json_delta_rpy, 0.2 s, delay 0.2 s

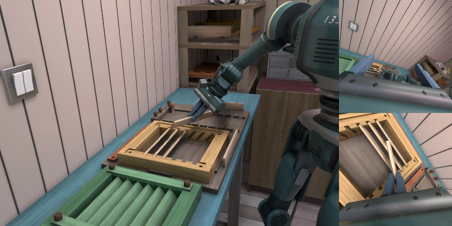R 435 -183 122, 61 -20 -77, 39 -76 51, 8. L 284 101 574, 60 -78 -18, -70 -62 35, 110. Base. Camera 713 720 529, -19 -90 -38, -97 22 -4

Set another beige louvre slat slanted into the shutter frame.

{"right": {"position": {"x": 10.3, "y": 35.0, "z": -1.9}, "rotation": {"roll": -3.4, "pitch": -0.2, "yaw": 6.7}, "grip": 0.00}}
